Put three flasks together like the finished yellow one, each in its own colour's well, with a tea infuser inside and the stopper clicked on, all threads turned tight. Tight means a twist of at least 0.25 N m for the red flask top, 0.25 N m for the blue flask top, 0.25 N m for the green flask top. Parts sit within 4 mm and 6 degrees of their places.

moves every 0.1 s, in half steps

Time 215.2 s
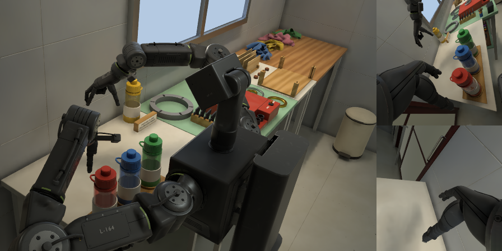C531 R448667546500600500401500486080t513489603i520589604m506590605r492534556l482533550e541629576 L453664461500600501516501401076t512506605i521417606m506418608r492466553l482467548e450651372

L453448418498484501500i499491497m498488497r500500502e545502449
L465462441498488501500e536492467
L482478469e521490482
Lr500500501
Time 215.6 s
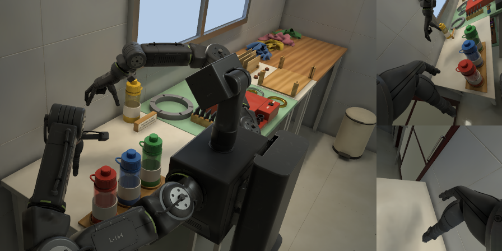C531 R448667546500600500401500486080t513489603i520589604m506590605r492534556l482533550e541629576 L447658451500600500522500402081t513511603i520414605m505410605r492466554l482467550e457651364

hold
Lr500501501
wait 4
L503498501
hold
hold
R516502493500496500500
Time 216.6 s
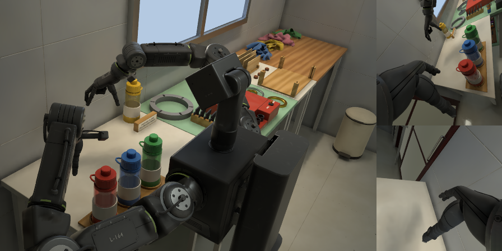C531 R448668546500600500401500486080t513489603i520589604m506590605r492534556l482533550e541628576 L447658451500600500522500403081t513511603i520414605m505410605r492466556l482467550e458650364

R535508485500488500500
R565516473500476500500
R589522465500466500500
R608528457500458500500e571530527
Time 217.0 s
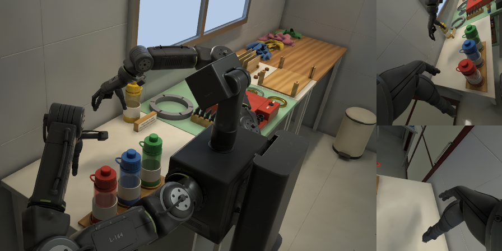C531 R456670542500600500403500474080t513489603i520589604m506590605r492534556l482533550e548631579 L447658451500600500522500403081t513511603i520414605m505410605r492466556l482467550e458650364

R614530452500456500500t500508501i500498501m500497500e574532524
R618532450499454498500i500495501m500495500e572534520
R617530448499454498500t500506501m500495500
R616530451499454498500i500495500m500495500
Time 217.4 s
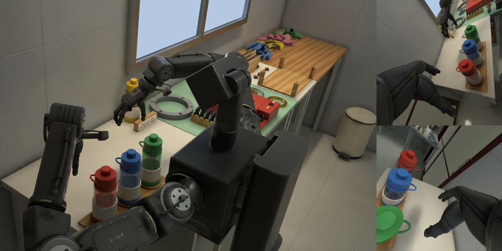C531 R476675534499600501414500449076t513497604i520584605m506586605r492534556l482533550e561637583 L447658451500600500522500403081t513511603i520414605m505410605r492466556l482467550e458651364

R609530454499456498500t500504501i500499500m500498500
R589524463499464498500t500509501i500497501m500497500r500500498l500500499
R564516472499474498500t500499500i500499500r499500500l500499500
R537510484
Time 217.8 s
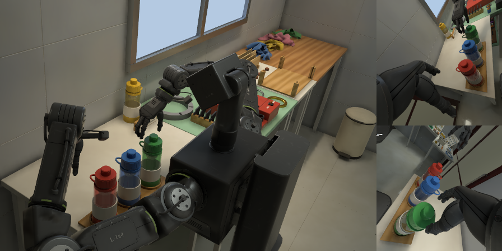C531 R492680527499600501427500431067t513502605i520581606m506582605r492534555l482533550e570643584 L447657451500600500522500403081t513511603i520414605m505410605r492466556l482467550e457651364

Rt500495499r500500501l500500501 L502500499
hold
hold
R502498499
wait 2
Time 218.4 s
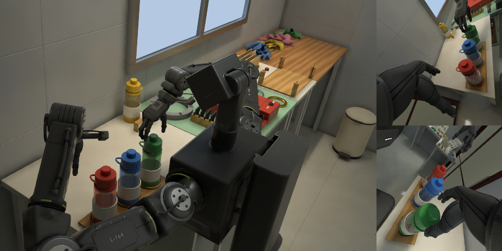C531 R494680526500600500429500430072t513497604i520581605m506582605r492534556l482533551e571644584 L447658451500600500522500403081t513511603i520414605m505410605r492466556l482467550e457651364

hold
R503500501
hold
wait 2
R503518501t500502500
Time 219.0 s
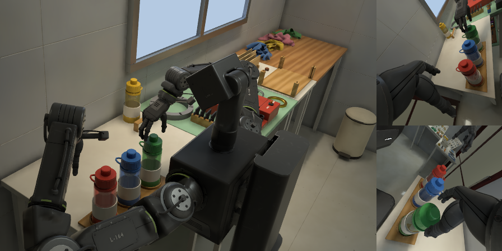C531 R494680527500600500429500430072t513497604i520581605m506582605r492534556l482533551e571644584 L447658451500600500522500403081t513511603i520414605m505410605r492466556l482467550e457651364

R503536501i500499500m500499500e503506501
R503544501
R503540501t500504500i500498500m500497500
R502526499t500509500i500493500m500492500
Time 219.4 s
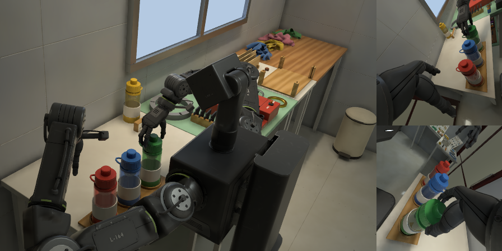C531 R494688527500600500429500430066t513501604i520579605m506579605r492534556l482533551e572645585 L447658451500600500522500403081t513511603i520414605m505410605r492466556l482467550e457651364

R502514499t500513500i500488500m500488500
Rt500506500i500488500m500489500
Ri499500500m500499500
Rt500512500i499499500m500498500r500500498l500500498
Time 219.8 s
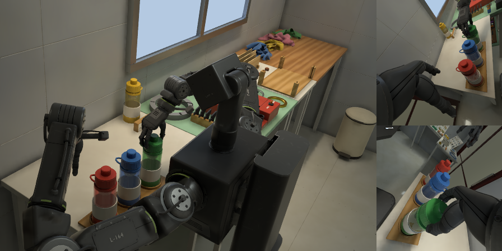C531 R494689527500600500429500430057t513504604i520574605m506574605r492534556l482533550e572646585 L447658451500600500522500403081t513511603i520414605m505410605r492466556l482467550e458651364

Rt501521499i499496500m500495499
R503500501500498500500t501521498i500492500m499492499r500500497l501500498
R502500499500494500500i500490500m499490499l501500498
R502500499500488500500r500500498
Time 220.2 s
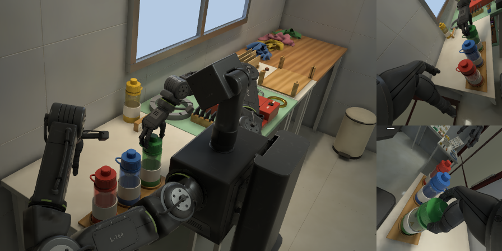C531 R494689527500600500430500428055t513507604i520575605m505574605r492534553l483533548e572646585 L447658451500600500522500403081t513511603i520414605m505410605r492466556l482467550e457651364

R502500499500482500500i499489500r500500498l500500498
R502500499500476500500r500500498l500500498
R502500499500476500500
R502500499500482500500r500500498l500500498
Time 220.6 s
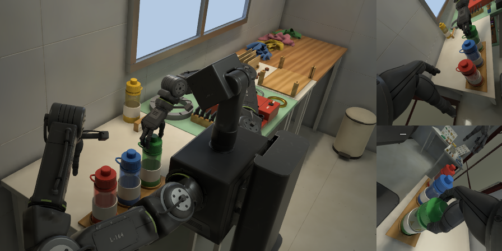C531 R494689527500600500440500420055t513507604i519575605m505574605r492534551l482533546e570647585 L447658451500600500522500403081t513511603i520414605m505410605r492466556l482467550e457651364

hold
hold
Rm501490499r500501498l500501499
hold
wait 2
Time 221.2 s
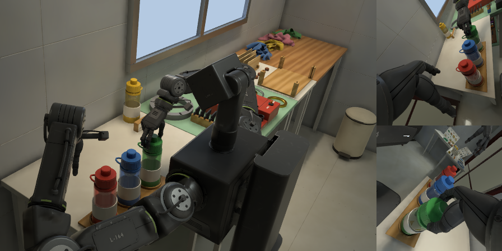C531 R494689527500600500442500418055t513507604i520575605m505574605r492534548l482534544e569647585 L447658451500600500522500403081t513511603i520414605m505410605r492466556l482467550e458651364

R502500499500498500500t500510499i500495500m500495499
Rt500501500i499500500m499500500
Rt500499500i500501500m500501500
R503498501500498500500t500499500i500502500m500502500
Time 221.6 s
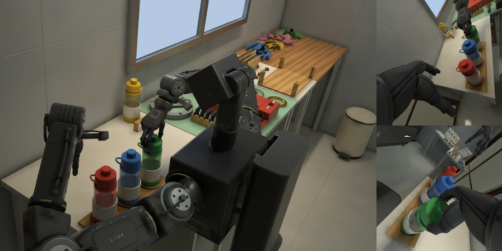C531 R494689527500600500443500418058t513505604i519576605m505576605r492534548l482534544e569647585 L447658451500600500522500403081t513511603i520414605m505410605r492466556l482467550e458651364

R503484501t500498500i500502500m500502500
R503464503500500500500t500498500i500503500m500503500
R503432512500504500500t500491500i500507500m500507500r500500503l500499502
R507410525500508500500r500499503l500499504
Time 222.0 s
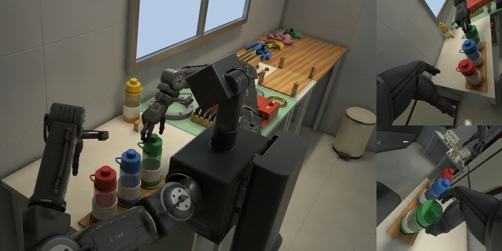C531 R494681528500600500442500418070t513499604i520583605m505581605r492534549l482533545e570646585 L447658451500600500522500403081t513511603i520414605m505410605r492466556l482467550e457651364

R509400549500516500500i500502500m500503500e529476491
R512406571500524500500t500497500i501500500m500501500r500500504
R515424592500530500500t500494499i500505499m500506500l500500501
R517444608500534500500t500494499i500506499m500507500l500500501
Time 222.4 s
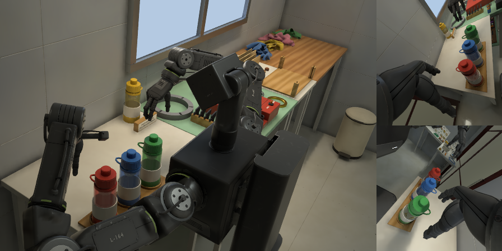C531 R496666541500600500431500427080t513492604i520587605m505586605r492534554l482533548e576643584 L447658451500600500522500403081t513511603i520414605m505410605r492466556l482467550e458651364

R516460615500536500500r499500502l500500502
R517470613502536499500
R514478590502530499500
R511484563502522499500
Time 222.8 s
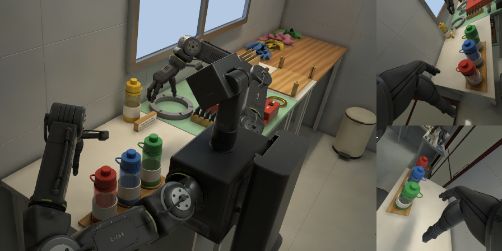C531 R498661559500600499418499442080t513489603i520589604m505590605r491534555l482533549e583646583 L447658451500600500522500403081t513511603i520414605m505410605r492466556l482467550e458651364

R505492535
hold
hold
hold
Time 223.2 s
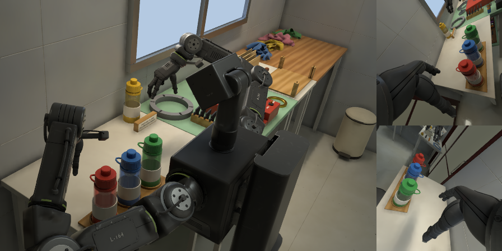C531 R499660562500600500416500445080t513489603i520589604m505590605r491534555l482533550e584647583 L447658451500600500522500403081t513511603i520414605m505410605r492466556l482467550e458650364

hold
hold
hold
hold
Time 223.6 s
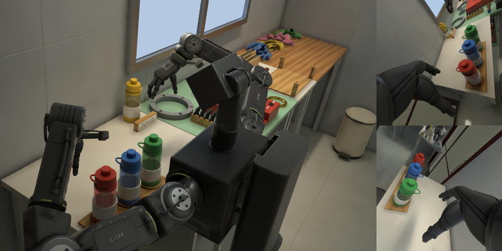C531 R499660562500600500416500445080t513489603i520589604m505590605r491534555l482533550e584647583 L447658451500600500522500403081t513511603i520414605m505410605r492466556l482467550e458650364

hold
hold
hold
hold
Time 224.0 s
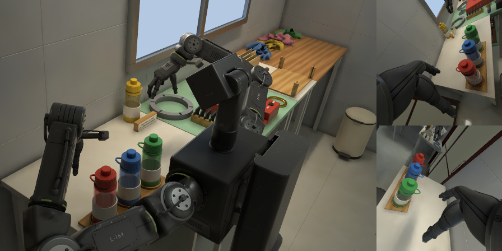C531 R499660562500600500416500445080t513489603i520589604m505590605r491534555l482533550e584647583 L447658451500600500522500403081t513511603i520414605m505410605r492466556l482467550e458650364

done
